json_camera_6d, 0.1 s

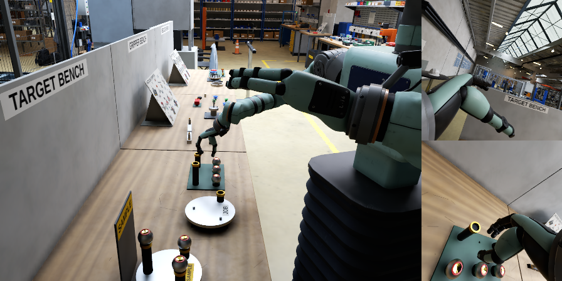R -15 48 1257, -1 92 39, -88 -19 43, 38, tips 13 14 104, 20 64 105, 6 65 106. L 73 -68 429, -47 -13 87, 85 22 49, 81, tips 13 10 103, 18 -89 104, 3 -89 105. Base. Camera 672, 2 -92 -39
{"right": {"position": [-0.015, 0.048, 1.257], "rotation": [-0.471, 0.343, -0.813, -0.882, -0.189, 0.431], "gripper": 0.038, "thumb": [0.013, 0.014, 0.104], "index": [0.020, 0.064, 0.105], "middle": [0.006, 0.065, 0.106]}, "left": {"position": [0.073, -0.068, 0.429], "rotation": [0.256, -0.967, -0.008, 0.846, 0.220, 0.486], "gripper": 0.081, "thumb": [0.013, 0.010, 0.103], "index": [0.018, -0.089, 0.104], "middle": [0.003, -0.089, 0.105]}, "base": [0.000, 0.000, 0.000]}

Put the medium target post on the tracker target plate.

{"right": {"position": [-0.031, 0.023, 1.303], "rotation": [-0.205, 0.378, -0.903, -0.979, -0.089, 0.185], "gripper": 0.038, "thumb": [0.013, 0.014, 0.104], "index": [0.020, 0.065, 0.105], "middle": [0.006, 0.065, 0.106]}, "left": {"position": [0.073, -0.067, 0.428], "rotation": [0.255, -0.967, -0.010, 0.846, 0.219, 0.487], "gripper": 0.081, "thumb": [0.013, 0.010, 0.103], "index": [0.018, -0.089, 0.104], "middle": [0.003, -0.089, 0.105]}, "base": [0.000, 0.000, 0.000]}
